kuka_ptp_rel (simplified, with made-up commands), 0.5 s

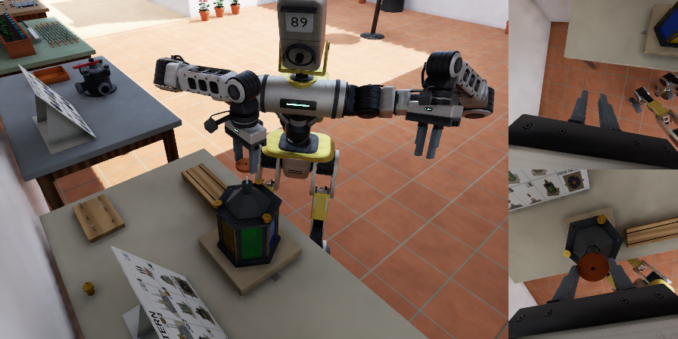R joints 122 27 -97 90 -62 98 103, 429 -98 353, 0 0 -100, -65 -76 0, 53. L joints 136 80 -92 121 -75 106 -3, 347 340 388, 39 0 -92, -65 -71 -27, 20. Torso joints 356. Base. Camera 1100 78 873, -77 -18 -62, -21 98 -1

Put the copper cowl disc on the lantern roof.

R: PTP_REL {A1 -0.76, A2 0.35, A3 -0.41, A4 1.16, A5 -0.65, A6 -1.10, A7 0.44}
R: GRIP(42.9)
L: PTP_REL {A1 0.00, A2 -0.05, A3 0.00, A4 -0.01, A5 0.01, A6 0.00, A7 0.03}
